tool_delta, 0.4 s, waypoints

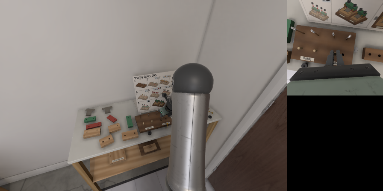R 138 610 589, -21 91 35, 86 0 51, 9. Base. Camera 676, 0 59 81, 100 0 0

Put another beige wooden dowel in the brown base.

R498491502502499497491 B500500500
